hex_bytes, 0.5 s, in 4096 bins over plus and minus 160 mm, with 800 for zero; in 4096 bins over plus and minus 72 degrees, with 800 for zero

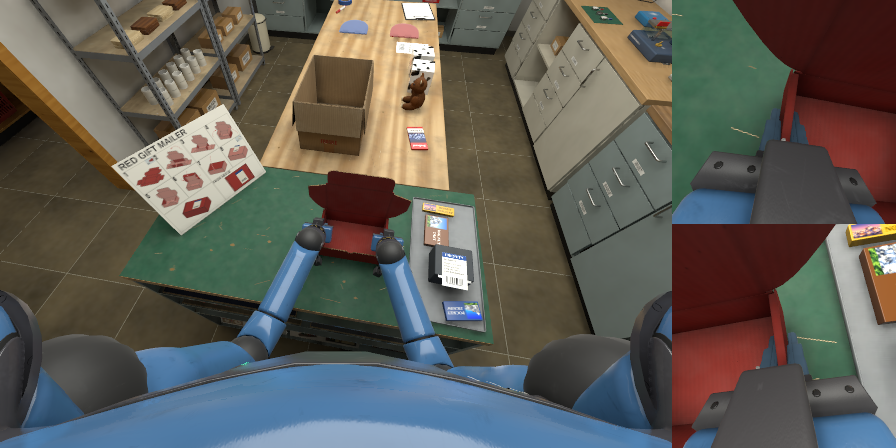R 172 806 445, 11 75 65, 98 0 -17, 13. L -49 800 487, 11 74 66, 99 0 -17, 13. Base. Head 0 58. Camera 849, 0 85 53, 100 0 0

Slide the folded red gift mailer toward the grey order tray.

9926F299E7FD8127FBF3E94D7089C87F87F880BFFB800800800800800
